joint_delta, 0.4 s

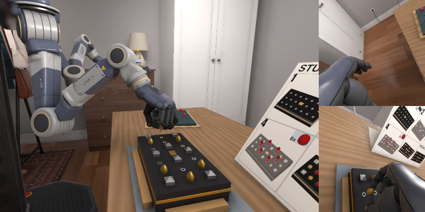R joints 76 22 -31 110 6 -90 11, 369 -531 72, 0 0 -100, 62 -79 0, 4, tips 18 32 106, 19 58 108, 7 44 67, -10 41 60, -21 40 54. L joints -58 59 65 134 -45 -108 -47, 401 175 194, 0 -1 -100, -100 0 0, 96, tips 15 12 123, 21 -106 124, 4 -106 125, -13 -107 122, -28 -104 102. Torso joints 454. Base. Camera 108 -942 248, 51 83 -21, 85 -52 0

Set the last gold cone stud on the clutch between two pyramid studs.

R503476499487490533492497t500501499i500496498m500500500r500500499l500500500 B500500500
